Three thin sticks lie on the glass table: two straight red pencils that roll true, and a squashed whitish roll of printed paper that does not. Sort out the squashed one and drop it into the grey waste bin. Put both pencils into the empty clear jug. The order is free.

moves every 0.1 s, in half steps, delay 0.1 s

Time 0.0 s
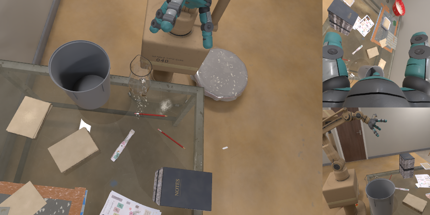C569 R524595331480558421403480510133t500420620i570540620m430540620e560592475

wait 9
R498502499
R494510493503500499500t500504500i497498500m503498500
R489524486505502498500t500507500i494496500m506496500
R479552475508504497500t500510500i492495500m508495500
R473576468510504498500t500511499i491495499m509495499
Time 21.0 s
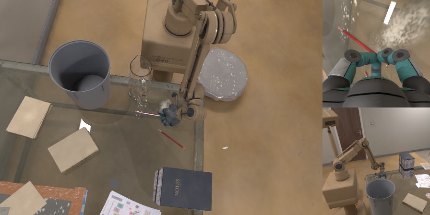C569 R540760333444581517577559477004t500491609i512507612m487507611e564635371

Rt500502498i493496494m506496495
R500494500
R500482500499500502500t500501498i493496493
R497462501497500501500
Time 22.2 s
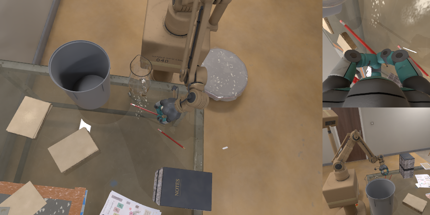C569 R529726324443582491567540437004t500491607i511506610m487508613e556607395

R443412480443532494500t500500501i498499497m504497496
R443412489443534489500t500502498i495497495m506496494
R443412500443538485500t500503498i494497495m506497495
R444414512445540481500t500499501i499500500m501500500
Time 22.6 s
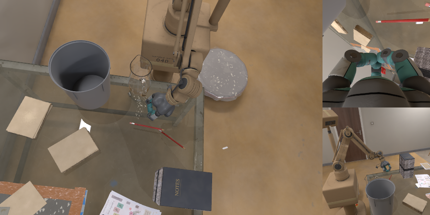C569 R517708320444579474549505413000t500491608i510506610m490506610e551597412

R448416522448542478500t500501500i498499499m502499499
R452418533450544475500i497498498m503498498
R456422543451544473500
R460426554454546470500
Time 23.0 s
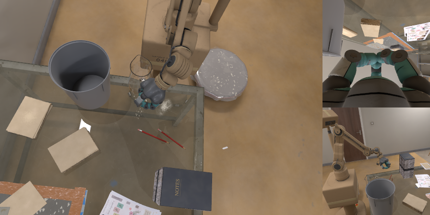C569 R506690325447576462517465408000t500491608i510506610m490506610e551590434

R464430563457548469500i498499498m502499498
R471436572460550466500i497498497m503499497
R477442579463550465500
R481448584466550464500
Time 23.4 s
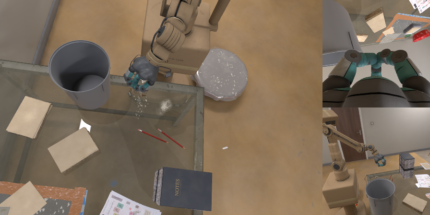C569 R499675339451576457474441424000t500491608i510506610m490506610e556589457

R484456583469550466500
R489468576475546469500
R493482563481540474500
R496496542488526483500t500501499i498499497
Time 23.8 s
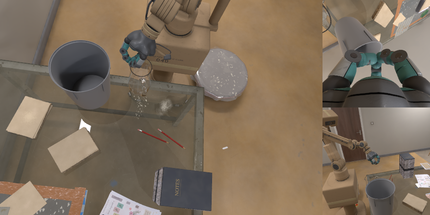C569 R496667356456579457437439453000t500491608i510506610m490506610e565592473

R500504524495514491500
R499504511m502499498
hold
R500500500500500500500
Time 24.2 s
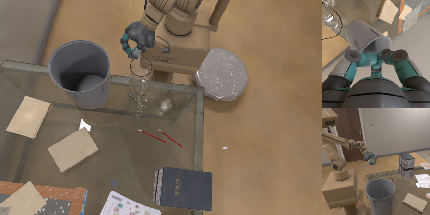C569 R496667361456580458429441461000t500491608i510506610m490506610e567593475

hold
R500498500t500500499
R500484500t500496501i501501499m499501499
R502474496t500489502i508504500m493504499
R508486477501496503500t500487502i512507501m488507502
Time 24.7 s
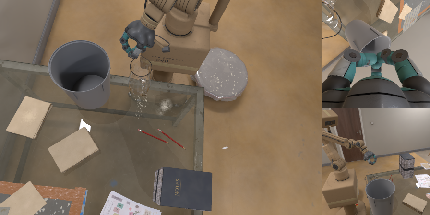C569 R496664361457580458429441461005t500487609i511507609m489506609e568593476

R514512456502492501500t500487501i510506501m489506501
R519548440497500483500t500492500i507504500m493504500
R520576437492512465500t500497500i503502500
R519586436491518458500t500499500
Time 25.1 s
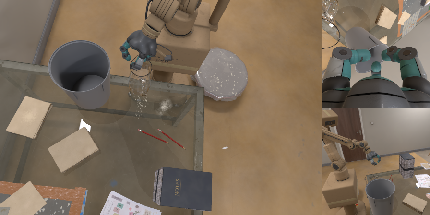C569 R500673349465583457422449464027t500476610i521512610m479512609e560590464

R520588439492520455500
R520588443496520452500
R517586444499520453500
R516586446504520453500
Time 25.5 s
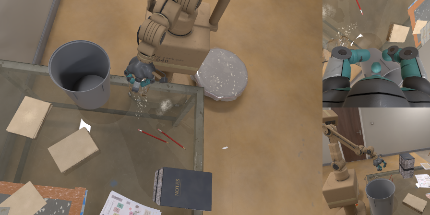C569 R504693337487590458405476478028t500475610i521512610m479512609e549589440

R516588446507518452500
R515588448510514454500
R516588452514514456500
R515588454517512457500
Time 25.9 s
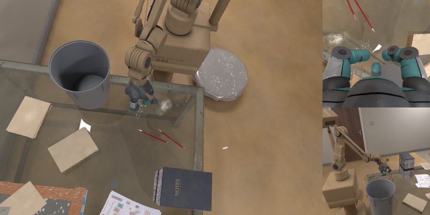C569 R508712325513592464401510490028t500475610i521512610m479512609e536597415

R512588455519508458500
R510590459522506462500
R511590461524506463500
R510590465524504463500
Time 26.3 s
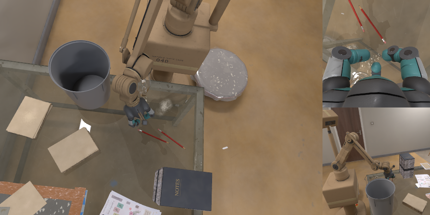C569 R511732316538590477408539500028t500475610i521512610m479512609e524614394

R507592470523500464500
R506584478520498472500
R504570486516498479500
R501550494511500485500
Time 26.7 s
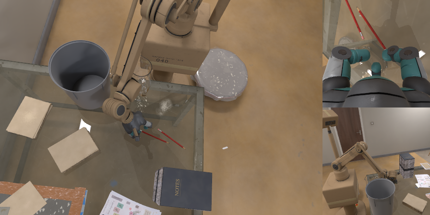C569 R513750311557582490419558507028t500475610i521512610m479512609e516636380

R499530497507500490500
R500514500
hold
hold
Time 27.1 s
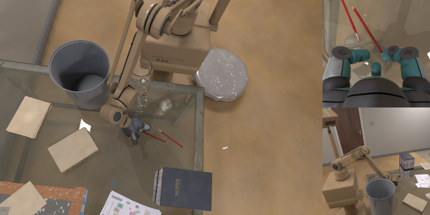C569 R512754311561579492421561509028t500475610i521512610m479512609e514641378

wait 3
R500502500
R499506502
R499508502
R497508501502500501500
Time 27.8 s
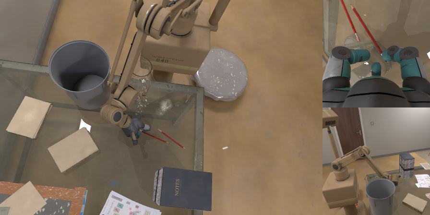C569 R512755311560579492421561509028t500475610i521512610m479512609e514642378

R498510499
R500510500
R499508502
R499508502
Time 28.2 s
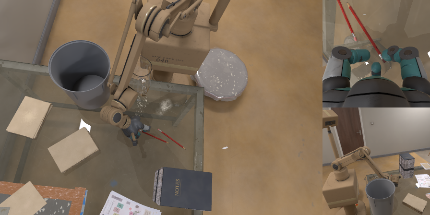C569 R512757311560580493421561509028t500475610i521512610m479512609e514644377

R500508500
R500508500
R500508500
R500510500
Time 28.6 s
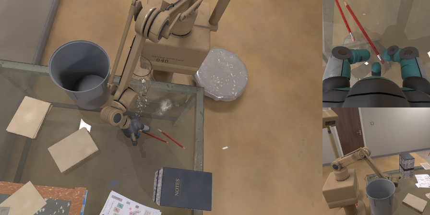C569 R512759311560580493421561509028t500475610i521512610m479512609e513645376

R500498500
R500498500
Rm500500501
hold
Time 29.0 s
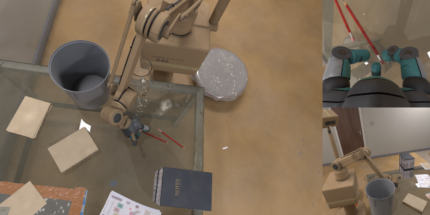C569 R512759311560580493421560509028t500475610i521512609m479512609e513645376

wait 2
Rt500503500i498499500m502499500
R500502500t500505500i495497502m505497502
R502504501t500505500m505497503
R502504501t500505500i494497502m506497502
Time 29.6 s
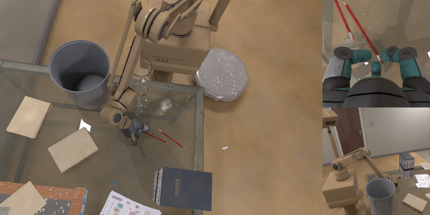C569 R512759311560580493421561509020t500479610i518510611m482510611e513645376

R500506500t500505500i494497500m506497500
R500506500t500505500
R500506500t500505500i497498499m503498499
Rt500505500i501501501m500500501
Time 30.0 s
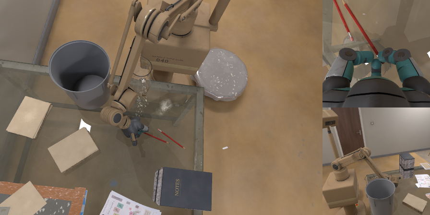C569 R512760311560580493421560509009t500485610i513508612m487508612e513645376

R502506501t500505499
Rt500505499m499500500
Rt500504498
Rt500500499i499500500m501499499
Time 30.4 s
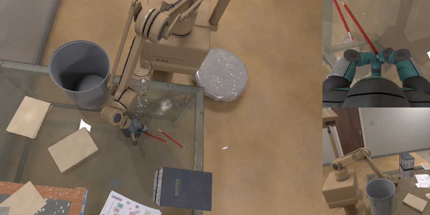C569 R512760311560580493421560509006t500491609i513508611m487507612e513645376

Rt500500499i497498498m504498497
R503504499t500501498i495497496m506497495
R503496499t500503498i494497495m507496494
R503486499t500502498
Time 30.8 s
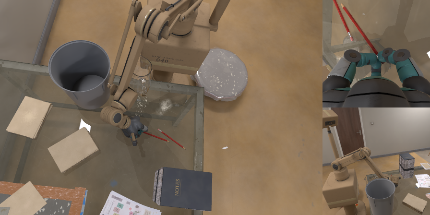C569 R512759311560580493421560509005t500492607i513508612m487507612e513645376

R500466500498500499500
R499450502497502503500
R498438504489506510500t500500501i497498497m504498496
R499434506478508519500t500498502i499499499m502499498
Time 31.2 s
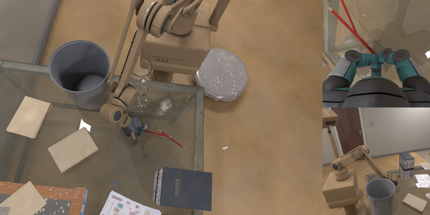C569 R512750311557581489419558509002t500492606i512507611m489506611e516636380

R499426513472510522500
R497420516469510525500
R496416518468508527500t500500501i498499498
R497416521470506528500t500502499i496497496m505497495
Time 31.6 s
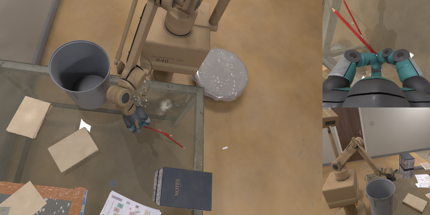C569 R511733314540585467410544503003t500491608i512507611m489506611e523616393

R496414522471506529500i495497495
R494412523471504530500t500502498
R492410527471502533500t500500499i496498497m504498496
R493408530475500535500t500501499i495497496m505497495
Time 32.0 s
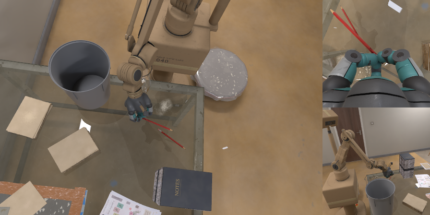C569 R510714319520583448403522498002t500492607i512507611m489506611e533600411

R492406532478498538500
R490406535481494542500
R490406537486490544500
R489408539492488547500
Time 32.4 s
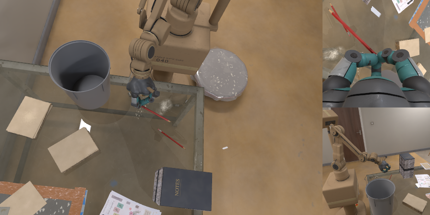C569 R507694327498578438401492493002t500492607i512507611m489506611e546590434

R489410543499484550500
R488412545507480552500
R485416546516478551500
R485422546523478550500
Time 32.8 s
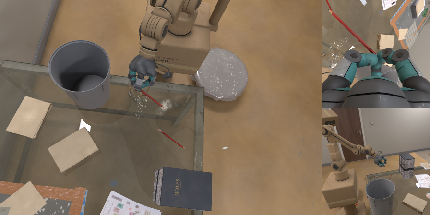C569 R505675336478576439412457478002t500492607i512507611m489506611e557589456

R484430548531478547500
R484438550539480544500
R483448552544482538500
R481456555546486530500
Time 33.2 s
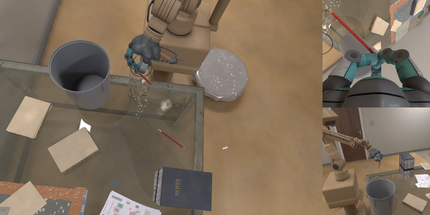C569 R501662347461581455435442452002t500492607i512507611m489506611e562591468

R478470562541494521500
R477484569533500515500
R477510569517508506500
R481532560503512499500
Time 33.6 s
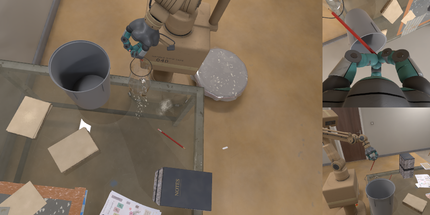C569 R497659361453584473442447438002t500492607i512507611m489506611e564592474

R487536538
R494526517498504499500
hold
R500504500
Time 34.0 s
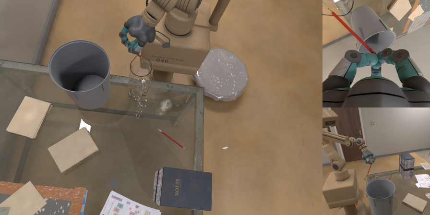C569 R495665367453584473439447442002t500492607i512507611m489506611e567593476

R500500500
hold
R500500500
R502512501500502500500
R504524502496506500500
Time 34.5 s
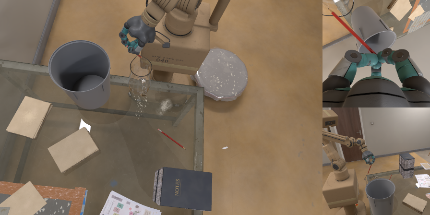C569 R495665367453584474439447442002t500492607i512507611m489506611e566593475

R504536500488514501500
R504544500486518502500
R506554501486518502500
R511560505488514501500
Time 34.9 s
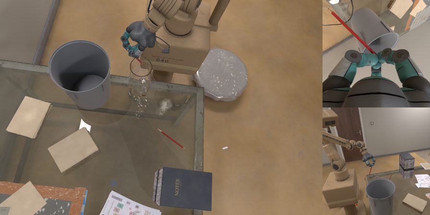C569 R496674367449581472434442453002t500492607i512507611m489506611e564592473

R518566508494508499500
R521568512
R521568512
R519564511
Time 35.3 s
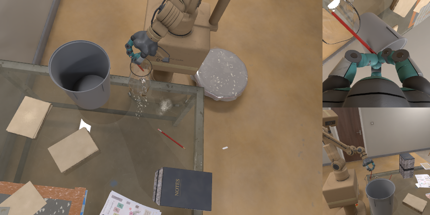C569 R500688369447580471432440459002t500492607i512507611m489506611e560590466

R517552510
R515542507
R509528504
R505516503i496498497m504498496
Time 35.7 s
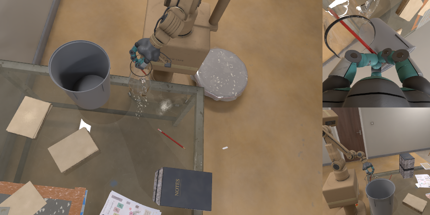C569 R503699370447580471432440459002t500492607i512507611m489506611e557589457

Ri499499499m501499499
Rt500499500i501500500m499500500
R500500500
Rm499500500
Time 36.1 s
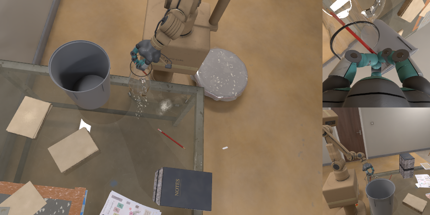C569 R504700371447580471432440459003t500492607i512507611m488507611e556589456

Rt500499500i501501500
Rt500497500i503502500m498501501
Rt500491501i507504498m493504498
Rt500488502i510506499m491505498
